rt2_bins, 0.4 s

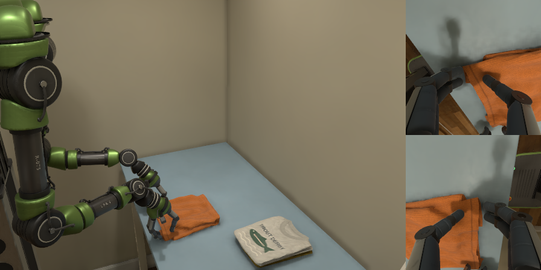R 412 -50 832, 15 2 -99, -99 -4 -15, 34, tips 0 -25 144, 12 26 146, -12 26 146. L 417 153 830, 8 -6 -100, 89 -44 10, 34, tips 0 25 144, 12 -26 146, -12 -26 146. Base. Camera 187 -1130 1693, 31 86 -39, 94 -35 -3

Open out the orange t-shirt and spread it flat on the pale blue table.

0 126 128 123 125 121 126 173 128 124 129 128 131 129 128 131 129 127 129 122 128 125 131 174 128 131 129 128 125 129 128 125 129 128 128 128
